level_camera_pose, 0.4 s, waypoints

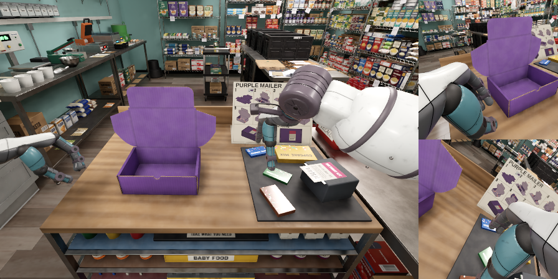R 174 359 523, 0 100 0, 1 0 100, 119, tips 21 -14 152, 30 130 154, 6 130 154. L -383 373 443, 52 86 5, -19 17 -97, 25, tips 21 -35 153, 29 -81 154, 6 -81 155. Base. Head 0 31. Camera 514, 0 52 85, 100 0 0
R543590381500600500501500600119t500500500i500500500m500500500 L404593361552586505481517403025t500500500i500500500m500500500 B500500500 E500500

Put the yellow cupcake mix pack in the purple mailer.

R543590380500600500501500600119m500501500 L404593360552585505481517403025t500499499 B530466499
